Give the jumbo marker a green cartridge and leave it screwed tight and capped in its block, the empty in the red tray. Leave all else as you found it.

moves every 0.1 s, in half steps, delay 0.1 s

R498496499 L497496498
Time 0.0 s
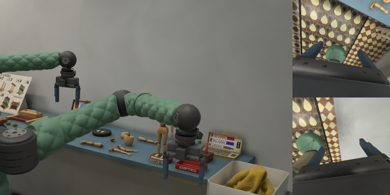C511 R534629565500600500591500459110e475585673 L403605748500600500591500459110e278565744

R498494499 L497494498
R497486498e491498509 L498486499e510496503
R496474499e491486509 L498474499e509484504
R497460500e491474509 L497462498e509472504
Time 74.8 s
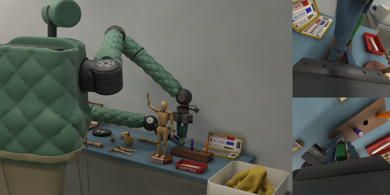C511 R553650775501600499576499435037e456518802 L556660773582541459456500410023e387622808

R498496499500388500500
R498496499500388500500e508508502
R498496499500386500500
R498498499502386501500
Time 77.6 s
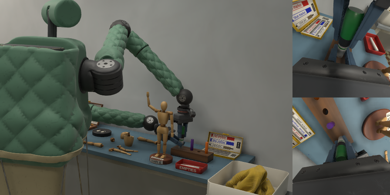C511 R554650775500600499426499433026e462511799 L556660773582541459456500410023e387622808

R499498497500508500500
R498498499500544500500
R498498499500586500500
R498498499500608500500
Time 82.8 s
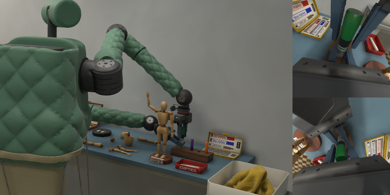C511 R554651775501600501556499583036e458517801 L556660773582541459456500410023e387622808

R497496498500386500500
R497496498502386501500e511502502
R497496498502388501500
R499496497500386500500e512504500
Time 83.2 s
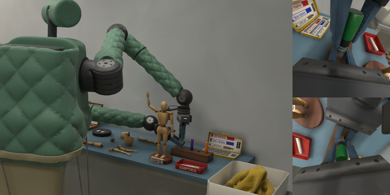C511 R553651775500600500480500598036e459516801 L556660773582541459456500410023e387622808

R499498497500388500500
R498496499500388500500
R498496499500388500500e508504502
R498496496500388500500
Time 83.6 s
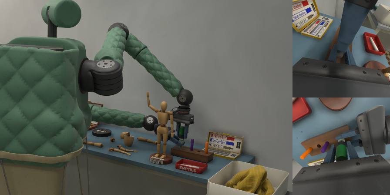C511 R554650775499600500415499553036e460515801 L556660773582541459456500410023e386622808

R499496497502388501500
R498496499502388501500
R498496499500388500500e510500499
R497496498500396500500
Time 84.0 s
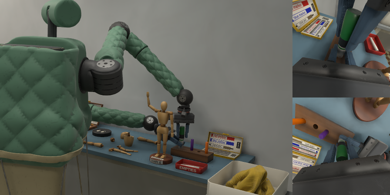C511 R554650775499600499406499467036e462512800 L556660773582541460456500410023e387622808

R497496498500432500500
hold
hold
R498496499500500500464
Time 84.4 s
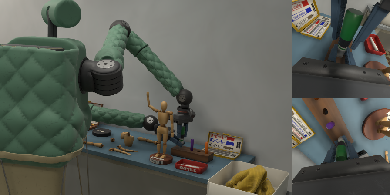C511 R554650775500600499426499433036e462511799 L556660773582541459456500410023e387622808

hold
hold
hold
R499498497500508500500
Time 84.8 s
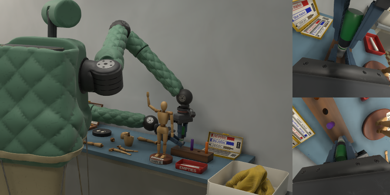C511 R554650775500600499426499433027e462511799 L556660773582541459456500410023e387622808

R499498497500544500500
R498498499500586500500
R498498499500608500500e497524510
R498498499500612500500
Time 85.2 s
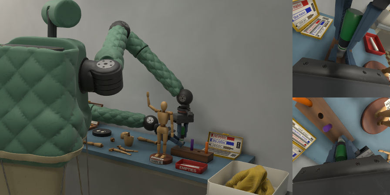C511 R554650775499600499410499457027e461513800 L556660773582541459456500410023e387621808

R498498499501614498500e499516506
R498498499501612498500
R498498499501614498500
R498498499501614498500e499518506
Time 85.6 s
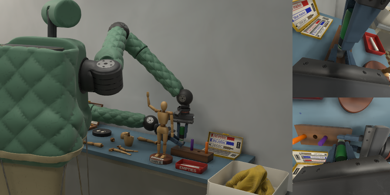C511 R553650775499600500410499544027e460515801 L556660773582541460456500410023e387621808

R500498500501612498500
R501496498501612498500
R501496498501614498500e499518506
R501496498499612497500
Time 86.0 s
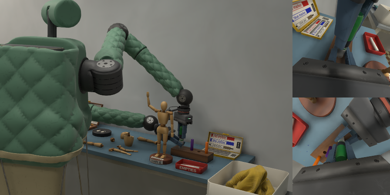C511 R553650775499600500459499591027e459516801 L556660773582541460456500410023e387622808

R501496498499610497500e497516505
R499496497499612497500
R499496497499614497500e497516505
R499496497499616497500
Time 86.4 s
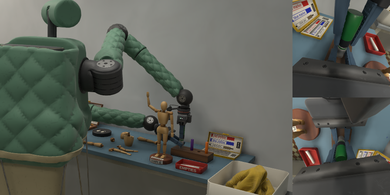C511 R553651775499600500536500593027e459517801 L556660773582541459456500410023e387622808

R499496497499614497500e497516505
R499496497499612497500
R499496497499614497500
R499496497499614497500e498516503
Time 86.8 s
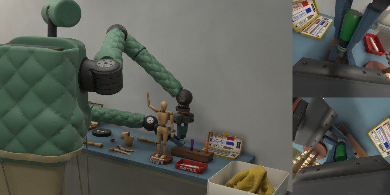C511 R554651775500600501592500539027e458517802 L556660773582541459456500410023e387622808

R499496497498614499500
R500496496498614499500
R499496497498614499500e496520507
R498496496498614499500
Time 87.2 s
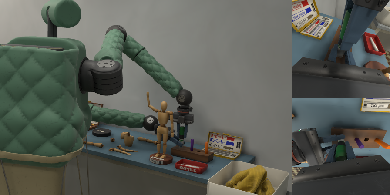C511 R554651775500600500592500462027e457518802 L556660773582541459456500410023e387622808

R498496496498614499500e500516504
R498498496498612499500
R499496497498612499500e501520505
R499496497498608499510
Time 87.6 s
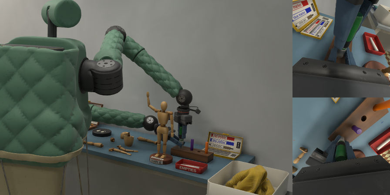C511 R554651775500600500537499407027e456519802 L556660773582541459456500410023e387622808

R499496497498570499500
hold
hold
R497498498500500500500
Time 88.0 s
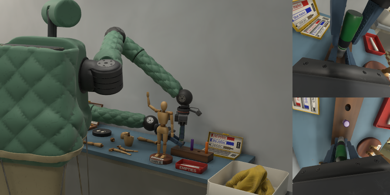C511 R554651775500600499487499401037e456521803 L556660773582541459456500410023e387622808

hold
hold
hold
R498496499500454500500e506504501
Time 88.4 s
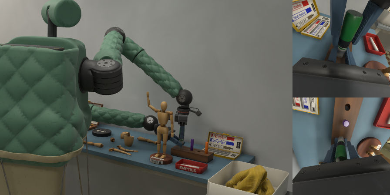C511 R554651775500600499486499401037e456521803 L556660773582541459456500410023e387622808

R498496499500410500500
R498496499500386500500
R499496497500386500500e506506501
R498496499500386500500
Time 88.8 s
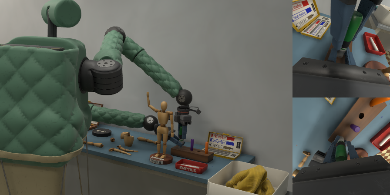C511 R554651775501600499544499410037e456520802 L556660773582541460456500410023e387622808

R498496499500384500500
R497496498500386500500e508506502
R498496496500386500500
R499496497500384500500e511504502
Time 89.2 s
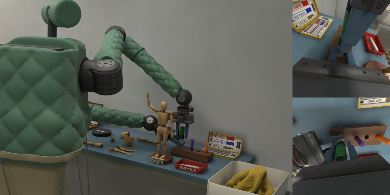C511 R554651775501600500596499471037e456519802 L556660773582541459456500410023e387622808

R498498499499386502500
R497496501499386502500
R496496500500386500500e509506501
R497496498500384500500
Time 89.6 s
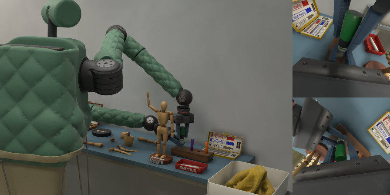C511 R554651775500600500588500548037e457518802 L556660773582541459456500410023e387622808

R499496497502386501500
R498498499502386501500e510508503
R498498499500384500500
R497498498500384500500e505508503
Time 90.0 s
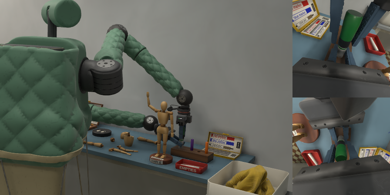C511 R554651775500600501525499597037e459517801 L556660773582541459456500410023e387622808

R497496498500388500500
R497496498502386501500e512500500
R498496499500386500500
R499496497500384500500
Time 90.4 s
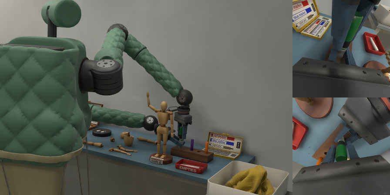C511 R553651775499600500447499585037e459516801 L556660773582541459456500410023e387622808

R499496497500386500500e508506502
R497498498502386501500
R498498499502386501500
R499498497500384500500e508506502
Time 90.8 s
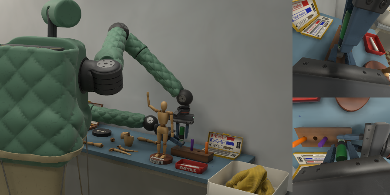C511 R553651775499600500402499521037e460515801 L556660773582541459456500410023e387622808

R498496499500386500500
R497496498500386500500
R497496498500392500500e509502501
R498496499500428500500
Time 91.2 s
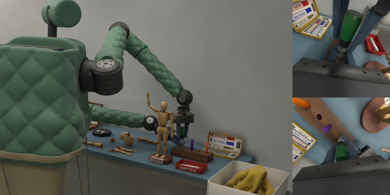C511 R554651775500600499417499444037e461514800 L556660773582541459456500410023e387622808

hold
hold
R497496498500500500464
hold
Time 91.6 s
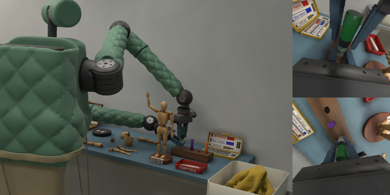C511 R554651775500600499431499428037e462512800 L556660773582541459456500410023e387622808

hold
hold
R499496497500508500500
R498496499500544500500
R498496499500586500500
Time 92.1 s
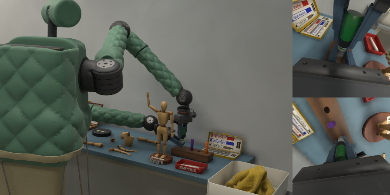C511 R554651775500600499430499429027e462512800 L556660773582541459456500410023e387622808

R498496499500608500500e498522508
R498496499501614498500
R498496499501612498500e501518505
R498496499501614498500
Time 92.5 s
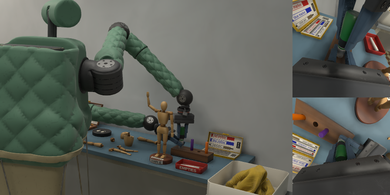C511 R554651775499600499401499488027e461514800 L556660773582541459456500410023e387621808

R498496499501612498500
R498498499501614498500e499520506
R500496500501614498500
R500496500501614498500e502514504
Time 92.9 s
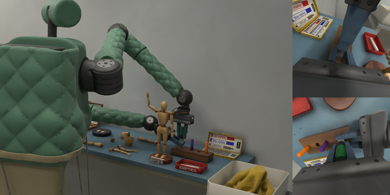C511 R553651775499600500422499563027e459516801 L556660773582541460456500410023e387622808

R500496500501614498500
R500496500501612498500
R501496498501612498500e500514504
R501496498499612497500
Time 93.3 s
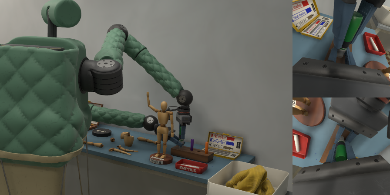C511 R553651775499600500501500600027e459517801 L556660773582541460456500410023e387622808

R499496497499614497500e498510503
R498496499499612497500
R499496497499614497500
R499496497499614497500e497516505
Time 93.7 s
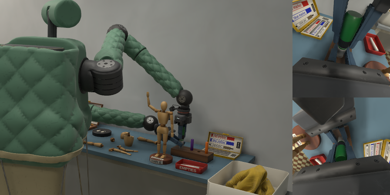C511 R554651775500600500564500577027e459517801 L556660773582541459456500410023e387622808

R499496497499614497500
R499496497499614497500
R499496497499614497500e497520505
R499496497498612499500
